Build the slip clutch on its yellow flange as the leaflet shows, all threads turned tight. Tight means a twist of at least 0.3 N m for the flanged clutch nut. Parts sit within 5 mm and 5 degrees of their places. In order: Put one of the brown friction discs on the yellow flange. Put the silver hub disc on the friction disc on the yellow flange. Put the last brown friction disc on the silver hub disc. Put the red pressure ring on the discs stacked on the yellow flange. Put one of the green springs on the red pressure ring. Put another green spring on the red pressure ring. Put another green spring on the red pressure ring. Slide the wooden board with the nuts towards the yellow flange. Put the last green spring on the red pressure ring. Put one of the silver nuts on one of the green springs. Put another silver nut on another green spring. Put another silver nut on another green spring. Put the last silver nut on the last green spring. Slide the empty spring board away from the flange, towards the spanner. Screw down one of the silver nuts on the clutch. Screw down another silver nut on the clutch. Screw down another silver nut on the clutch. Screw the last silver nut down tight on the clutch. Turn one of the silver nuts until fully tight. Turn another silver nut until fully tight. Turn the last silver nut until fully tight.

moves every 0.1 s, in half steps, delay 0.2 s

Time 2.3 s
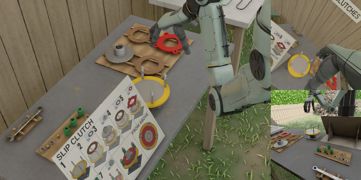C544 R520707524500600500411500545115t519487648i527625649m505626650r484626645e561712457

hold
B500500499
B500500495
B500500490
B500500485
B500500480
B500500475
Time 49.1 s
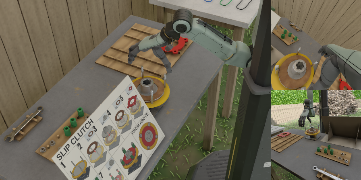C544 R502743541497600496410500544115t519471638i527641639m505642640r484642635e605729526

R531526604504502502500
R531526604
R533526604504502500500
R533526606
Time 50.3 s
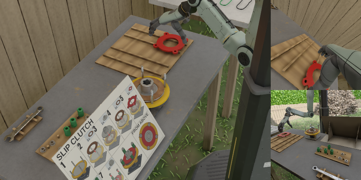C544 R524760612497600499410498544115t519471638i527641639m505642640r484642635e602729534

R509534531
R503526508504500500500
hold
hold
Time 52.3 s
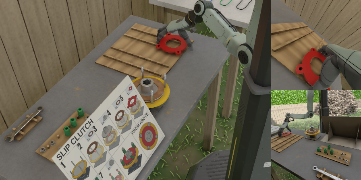C544 R533779621498600501411498545115t519471638i527643638m505644639r484642635e603729535

Ri500498501
Ri500499501
Rm500497501
R502500500i500501500
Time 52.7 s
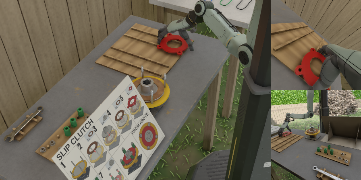C544 R534779621498600501411498545115t519471638i527641639m506642640r484642635e603729534

R500500502
R494502505502498504500
R490504505
R492506505502498504500m499501500
R494506505t500503502i500496503m499499502r500497502
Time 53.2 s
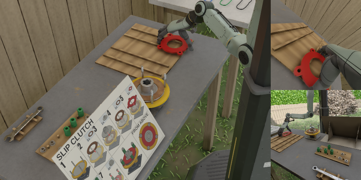C544 R533780621496600501411496545115t519471638i527641639m506639640r484642635e603729535

R498504502502500502500t500506504i500492505m500495504r500494505
Rt500510506i500489507m500491506r500491507
Rt500506504i500488507m500489507r500489507
Rt501497498i500489506m500489506r500488506
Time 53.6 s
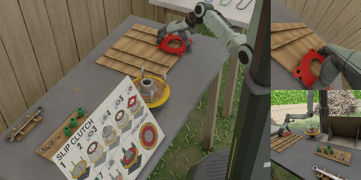C544 R532781622495600503410494544115t519473640i527636643m505637643r484639638e603729535

Rt501508502i500493502m500499499r499495503
Rt501525506i499485503m500496498r499501500
Rt501543509i499479504m500494499
Ri499477505m500490501r499501499
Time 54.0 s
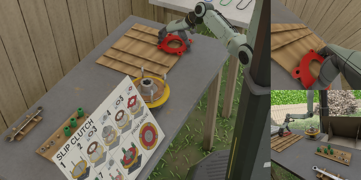C544 R532780622494600504410493544115t519475641i528630647m505630647r484629644e603729535

Rt501536506i499471507m501485503r499497501
Rt500535505m501484503r500495502
Ri499470507r500496501
Rr500499500
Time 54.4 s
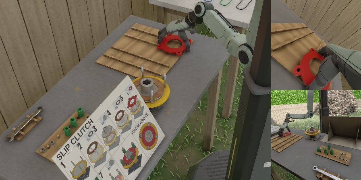C544 R532780622495600503410495544115t520482644i528633645m505632646r484630644e603729535

R500494498i499469507m501483502r500496501
R500474496
R495450488
R487434467t497535503i498467507m501482502r500497501
R481424441
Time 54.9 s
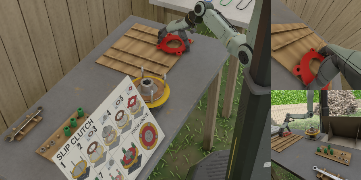C544 R532779621496600502410495544115t521483645i528634645m505633646r484628645e603729535

R471420418
R466422405
R465426399t496533503i499466508
R465428397
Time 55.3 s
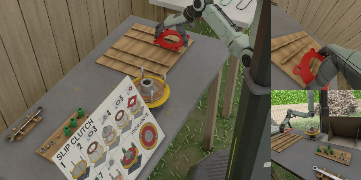C544 R528763610495600503410494544115t521484645i528635644m505634646r484629645e605729529

R465434395498500500500
R463442397t495533503i499464508m502480503r501497500
R465456401
R466466405
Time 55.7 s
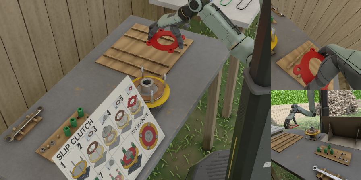C544 R520749587495600504411494544115t521484645i528635644m505634646r484629645e610729524

R466474405t495532503i498463508r500498500
R466478405
R468484406
R468490406r500499500
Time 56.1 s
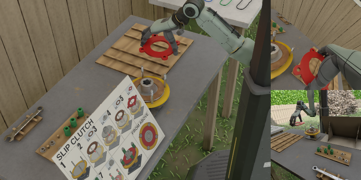C544 R512742565495600503411494545115t519484645i529635644m505634646r485629644e611729524

R468494406498500500500
R466498405
R465502399t498531503r500499500
R470504410500500500500
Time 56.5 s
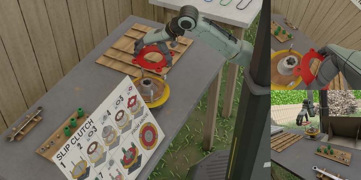C544 R504740545495600503411494545115t518484645i529634645m505634646r484630643e609729526

R478502434
R487498461t499531503i497462507
hold
hold
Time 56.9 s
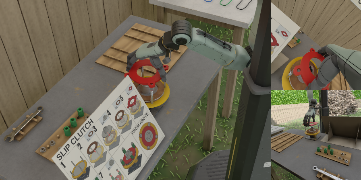C544 R497742525496600504411494545115t518484645i529634645m505634646r484630643e602729525

R502496502t499530503i497465507m502479502r501500500
hold
R502500500498500500500i497463507
R506506501i497462508
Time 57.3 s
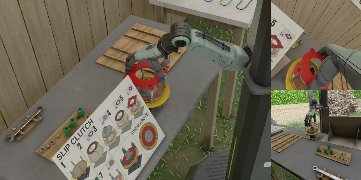C544 R496742524495600503411494545115t518484645i529634645m505634646r484630643e601729525

R506512503498500500500
R504512504
R504512502t498529503i497460508
R502510500
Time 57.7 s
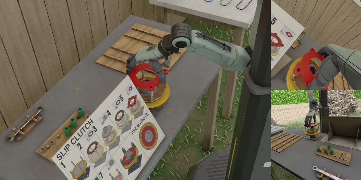C544 R497744524496600502411495545115t519484645i528634645m506634646r485630643e603729525

R502510498
R502510500i497462507m502479503
R500506500
R500500500t499529503i497460507r499500500
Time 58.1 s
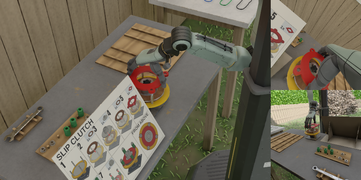C544 R497747524496600502411495545115t519484645i528634645m506634646r485630643e605729526

Rt499528503i497463507m502481502r499495501
hold
hold
Ri497462507m502480502r500498501
hold
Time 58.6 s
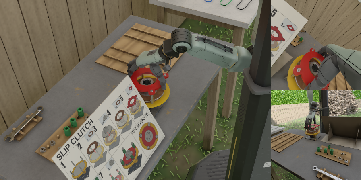C544 R497749524496600502411495545115t520483645i528634645m506634647r484629643e606729526

R504494500
hold
hold
R502508500t497528503i497463507r501497501
R502520500
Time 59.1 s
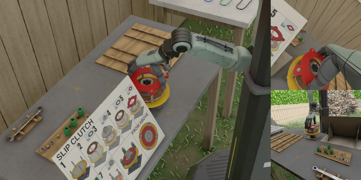C544 R497749524495600502411495545115t520483645i528634645m506634647r484629643e606729526

R502526500
R502526500t497527503i497461507r500496501
R502522500
R502518500
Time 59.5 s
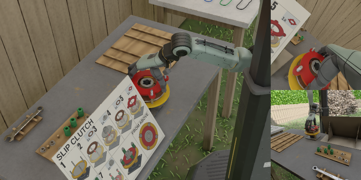C544 R497754524496600502411495545115t519483645i528634645m506634647r484629643e608729526

R502514500
R502510500i497460507r501496501
hold
hold
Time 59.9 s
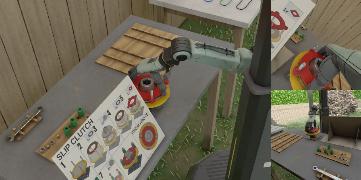C544 R497759524496600502411495545115t519483645i528633645m506634647r484629643e610729527

R502498500498500500500
hold
hold
R502502500t498520503i497470507m501485502r501497501
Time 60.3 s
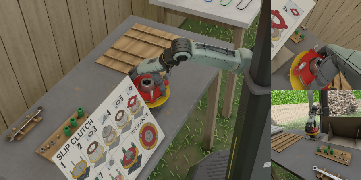C544 R497759524495600501411495545115t519483645i528633645m506634647r484628643e610729527

Rt499507501i499490503m501495501r500499500
Rt500499500i500501500m500501500r500501500
Rr500501499
Rt500499500i499500500m500500499r500501499
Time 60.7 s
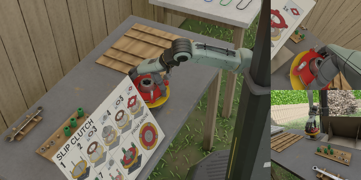C544 R497760524495600501411495545115t519483645i529635644m506635646r484629643e611729527

Rt500500499i500500499m500500499r500501499
Rt500498498i500502498m500502498r500503498
Rt500494495i500505495m500505495r500507495
Rt500490494i499507494m500507493r500510493
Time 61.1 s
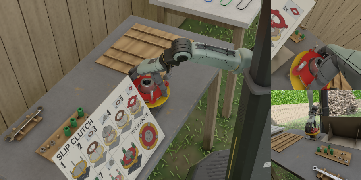C544 R498760524495600501411495545115t519480644i528636644m505636645r484631642e611729527

Rt501492495i499504496m500505495r500509495
Rt500496498m500502499
Rt500499499
R500498500m500499501
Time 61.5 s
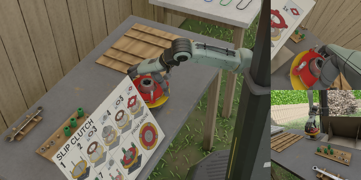C544 R498759524495600501411495545115t520471638i528642638m505643639r484641636e611729527

R500484500
R500470500
R500454500
R500438500
R500426498
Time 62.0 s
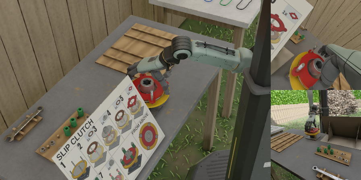C544 R498756524495600501411495545115t519471638i528642638m505642640r484642636e610729526

R500424498
R500438500
R500456500
R500478500
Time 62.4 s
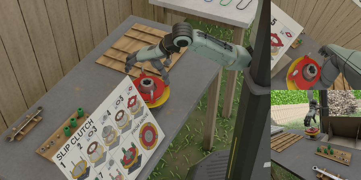C544 R498741524495600501411495545115t519471638i528642638m505642640r484642636e603729525

hold
hold
hold
hold
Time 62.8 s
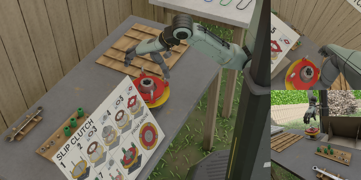C544 R498735524495600501411495545115t519471638i528642638m505642640r484642636e599729525

R498500500
hold
R498500502
hold
R500500500
hold
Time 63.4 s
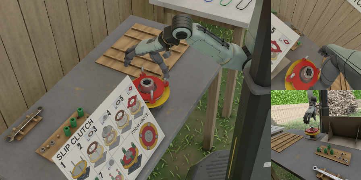C544 R497735524495600501411495545115t519471638i528642638m505642640r484642636e598729525

hold
Re492510499
R500498500e484520497
Re478526496
Re476528496
R500500500e476528496
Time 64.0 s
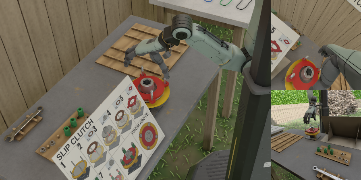C544 R497735524495600501411495545115t519471638i528642638m505642640r484642636e597731525

Re480524496
R500500500e484516497
R500500500e492508499
hold
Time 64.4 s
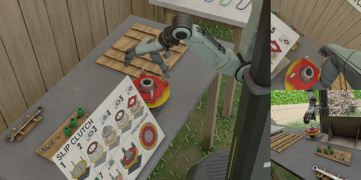C544 R497735524495600501411495545115t519471638i528642638m505642640r484642636e592737524

hold
Ri499499501m500499500
Rt500502502i498496503m500484502r499494502
Rt500507506i495491507m500445496r499462505
Rt500513508i494487508m501424473r501419481
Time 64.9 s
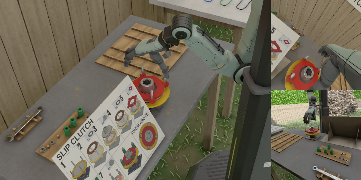C544 R497735524495600501411495545115t519471638i527641639m505641640r484642636e591738524

Rt499514508i494487507m502432451r502418456
Rt502510505i497491504m503463454r502449445
Rt501505502r501483461
Rm501498492r501497483
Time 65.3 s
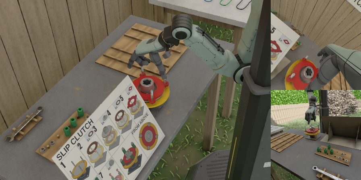C544 R497735524495600501411495545090t519484646i520628647m507559605r485556608e591738524

Rm500499498r501499493
R498500498502496500500t500507501i500497501
R492500495504490502500t500510501i500494501
R481498488506480505500t500513501i500491501
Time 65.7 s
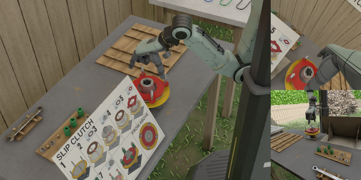C544 R497735524495600501411495545083t520487647i520625648m508553590r486548581e591738524

R472498480509470507500t499512501i499490501
R466498477511462509500t499511500i499490500
R458496474513456511500t500511500i500490500
R453496472515452513500t500511500i500489500
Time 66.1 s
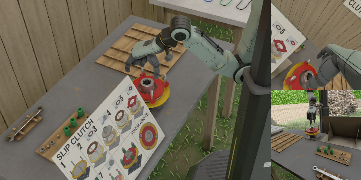C544 R492735521491599506404490527062t520502649i519614650m508552589r487548580e591738524

R453498472515450513500t500511500i500490500
R453498470515448513500t500510500i500489500
R453496470515448513500t500509500i500489500
R455496472513450513500t500509500i500489500
